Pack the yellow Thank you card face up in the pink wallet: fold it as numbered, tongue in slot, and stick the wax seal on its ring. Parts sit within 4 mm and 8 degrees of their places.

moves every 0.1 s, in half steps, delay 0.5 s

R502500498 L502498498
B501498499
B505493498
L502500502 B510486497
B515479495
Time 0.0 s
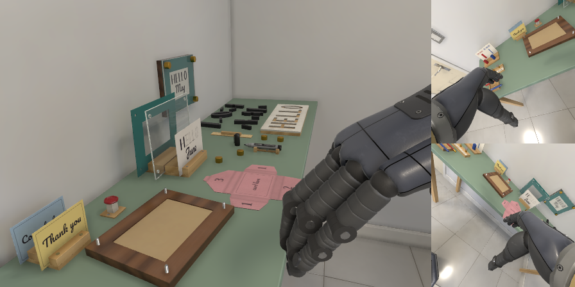C520 R603538379500600500402500519096t515488623i521606624m504606625r487607622l472604602e668550363 L524538301500600500598500481096t515512623i521394624m504394625r487393622l472396602e599538264

R500502508 B519473492
B523467491
B527461490
B531456488
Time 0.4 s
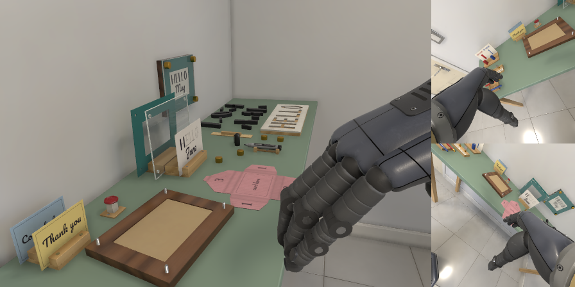C520 R602537381500600500402500520096t515488623i521606624m504606625r487607622l472604602e667550366 L523538304500600500598500480096t515512623i521394624m504394625r487393622l472396602e597538268

B533452487
B535448486
B537445485
B539443485
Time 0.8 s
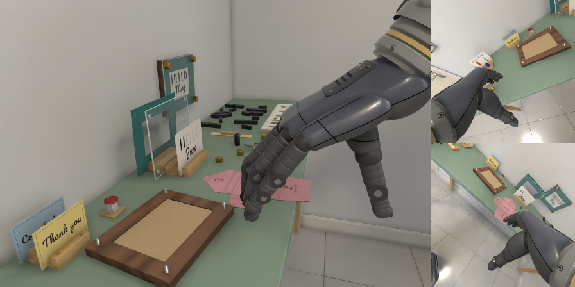C520 R597538399500600500403500522096t515488623i521606624m504606625r487607622l472604602e662550382 L516538325500600500597500478096t515512623i521394624m504394625r487393622l472396602e589538285

B540443485
B540442484
B539443484
B538444485
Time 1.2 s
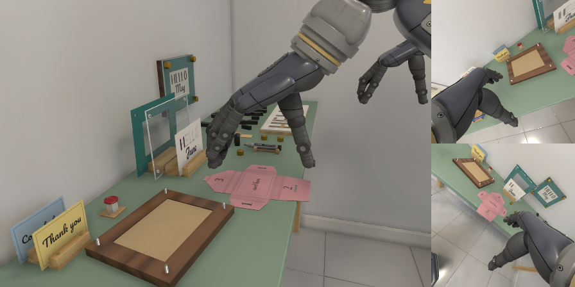C520 R591538428500600500404500527096t515488623i521606624m504606625r487607622l472604602e655550407 L507538356500600500596500473096t515512623i521394624m504394625r487393622l472396602e579538314

B537447486
B535450487
B532454488
B529458489
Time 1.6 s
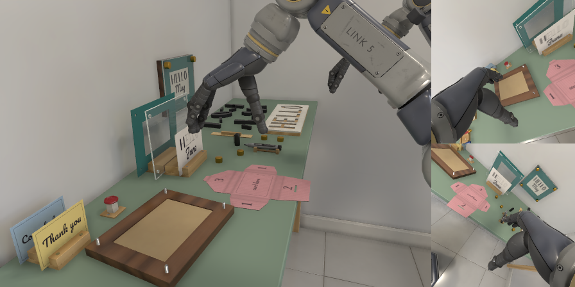C520 R586538460500600500405500531096t515488623i521606624m504606625r487607622l472604602e649550436 L498538392500600500595500469096t515512623i521394624m504394625r487393622l472396602e568538346

B526463490
B522469491
B517476493
B512482495
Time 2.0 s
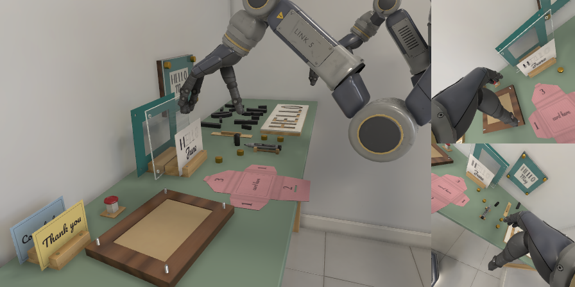C520 R582538488500600500406500535096t515488623i521606624m504606625r487607622l472604602e644550461 L492538424500600500594500465096t515512623i521394624m504394625r487393622l472396602e560538375

B507489497
hold
hold
hold
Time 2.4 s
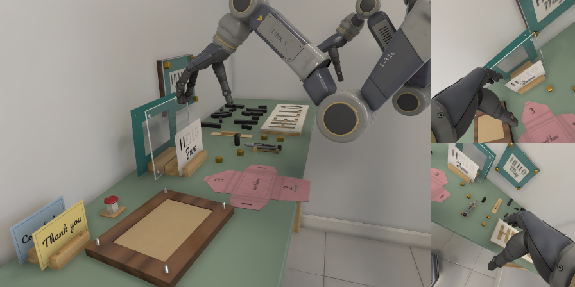C520 R580538507500600500407500538096t515488623i521606624m504606625r487607622l472604602e641550477 L488538446500600499593500462096t515512623i521394624m504394625r487393622l472396602e555538394

hold
hold
hold
hold
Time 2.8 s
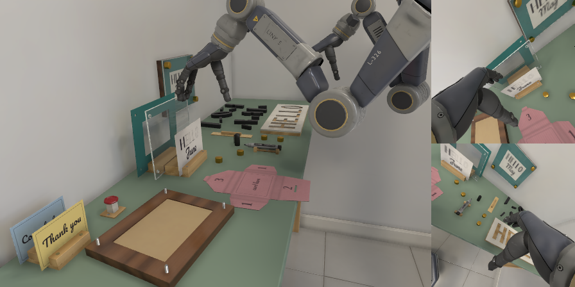C520 R581538509500600500408500538096t515488623i521606624m504606625r487607622l472604602e641550480 L488538448500600500593500462096t515512623i521394624m504394625r487393622l472396602e554538397

hold
hold
hold
R498500498
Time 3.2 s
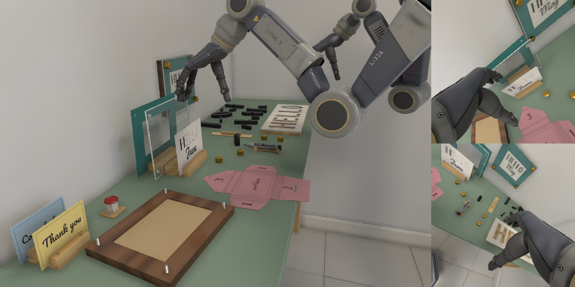C520 R580538509500600500408500538096t515488623i521606624m504606625r487607622l472604602e641550481 L488538448500600500593500462096t515512623i521394624m504394625r487393622l472396602e554538397

R491502498
R487502495498500502500
R480504492498502502500e487502496
R476506491498502502500e483502497
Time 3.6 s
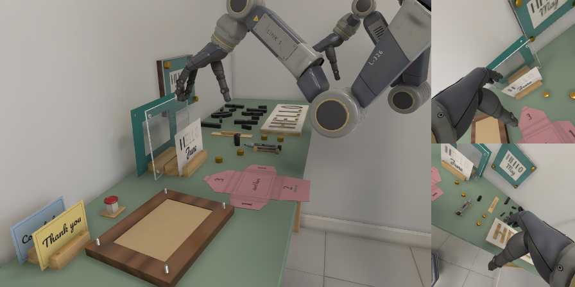C520 R580538509500600500408500538096t515488623i521606624m504606625r487607622l472604602e641550481 L488538448500600500593500462096t515512623i521394624m504394625r487393622l472396602e554538397

R471506487498502502500e485502499
R466508484496502503500e485500497
R461510479e483500495
R458514476496502501500e482502493
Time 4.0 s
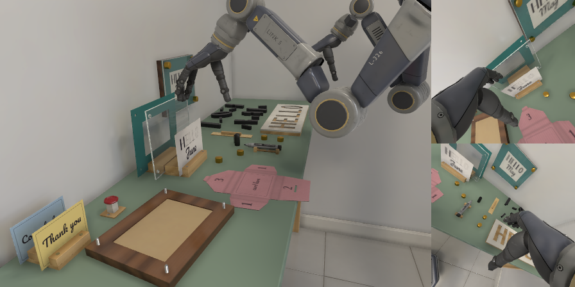C520 R576539508499600499408500539096t515488623i521606624m504606625r487607622l472604602e640550481 L488538448500600500593500462096t515512623i521394624m504394625r487393622l472396602e554538397

R457516470e484502491
R458516466e487502488
R458518462498500502500e489502486
R459520457498500500500e491502485
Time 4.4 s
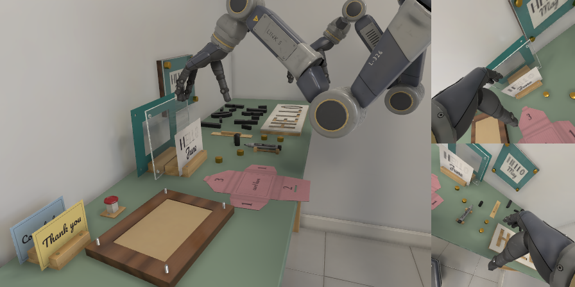C520 R569540505498600497408500540096t515488623i521606624m504606625r487607622l472604602e637551480 L488538448500600500593500462096t515512623i521394624m504394625r487393622l472396602e554538397

R464522454e493502487
R468522451500498500500e495502485
R470524451502498500500e497502486
R474522450504496499500e500500488
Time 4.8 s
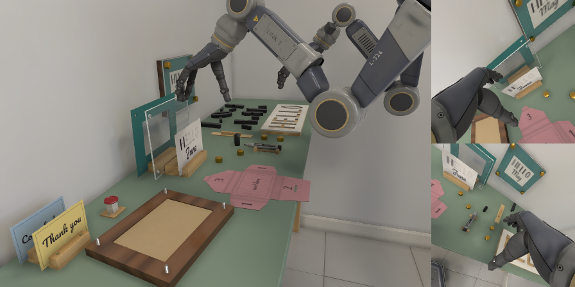C520 R559545497498600495409500540096t515488623i521606624m504606625r487607622l472604602e634551478 L488538448500600500593500462096t515512623i521394624m504394625r487393622l472396602e554538397

R480522453
R485520454502496500500
R487520458504496501500
R490516461504496501500
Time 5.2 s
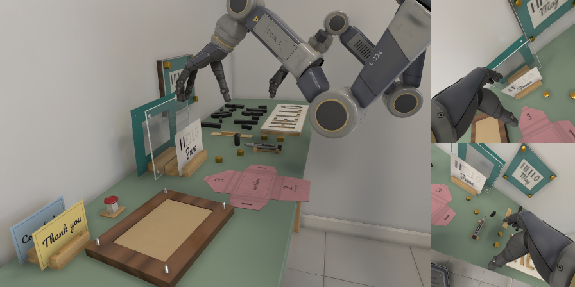C520 R552550488499600495408501540096t515488623i521606624m504606625r487607622l472604602e633552475 L488538448500600500593500462096t515512623i521394624m504394625r487393622l472396602e554538397

R493514467504496499500
R496510472
R498508480502498502500
R499506486
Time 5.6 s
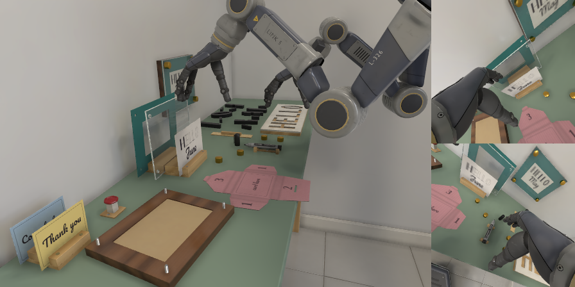C520 R548554479499600498407500537096t515488623i521606624m504606625r487607622l472604602e634552472 L488538448500600500593500462096t515512623i521394624m504394625r487393622l472396602e554538397

hold
R502500498
hold
hold
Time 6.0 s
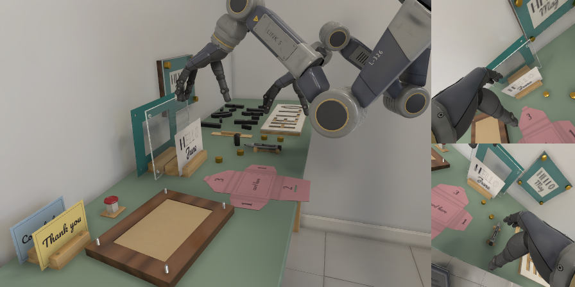C520 R546557473499600500406499535096t515488623i521606624m504606625r487607622l472604602e634551472 L488538448500600500593500462096t515512623i521394624m504394625r487393622l472396602e554538397

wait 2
R504498497
hold
R504498499
hold
R502498500
hold
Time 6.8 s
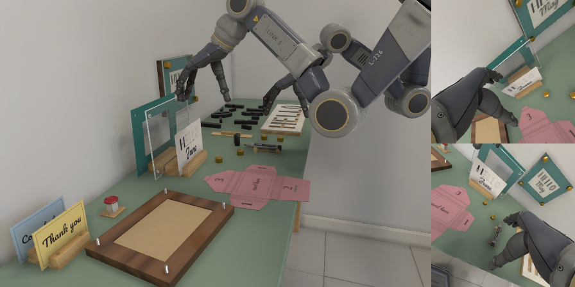C520 R546557472499600500406499535096t515488623i521606624m504606625r487607622l472604602e635551471 L488538448500600500593500462096t515512623i521394624m504394625r487393622l472396602e554538397

Rm500499500
Ri498500500m500488501r500494501l500499500
Ri496500500m500457488r500467498l502482507
Ri495500500m502443464r502439474l505451500
Rm502458455r502447453l507439474
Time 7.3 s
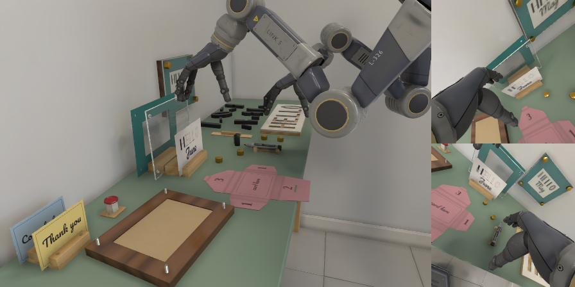C520 R546557472499600500406499535096t515488623i521606624m504606625r487607622l472604602e635551471 L488538448500600500593500462096t515512623i521394624m504394625r487393622l472396602e554538397

Ri498500500m502482467r504472453l505458452
Rl503486463
Rm500498493r500499492l500500482
Rm500500496r500500498l500501496
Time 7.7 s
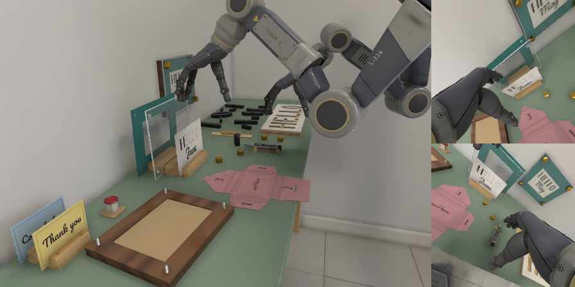C520 R546557472499600500406499535086t515488623i518605624m504573619r487582622l473592607e635551471 L488538448500600500593500462096t515512623i521394624m504394625r487393622l472396602e554538397

R499502496t500502501i500498501r500501496l501501497 L498500492t500493501i500507501m500508500r500508500l500505503
R494504489t500508502i500492502m500500498l501501498 L493502475t500489501i500512501m500512500r500512500l500509505
R484510479500498500500t500503501i500497501m500500499 L483504448500500502500t500487501i500513501m500512500r500512500l501509504
R473516465t500499500i500503499 L471508418503498504500t500488500i500511500m500512500r500512500l501510504
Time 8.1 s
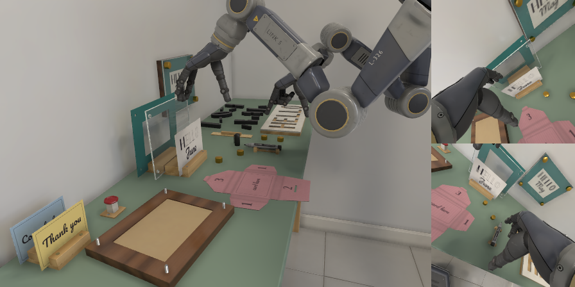C520 R546557472499600500406499535071t515488623i515605624m506543578r490539570l478538564e635551471 L488538448500600500593500462096t515512623i521394624m504394625r487393622l472396602e554538397

R465520456 L463512397503498505500t500488500i500511500m500512500r500512500l500508503
R460522453500498502500 L459514388t500488500i500510500m500512500r500512500l500513502
R460522453 L455514387501500504500t500488500i500511500m500512500r500512500l500513500
R462522455500498500500 L446512393501498506500t500489500i500512500m500512500r500512500l500510499
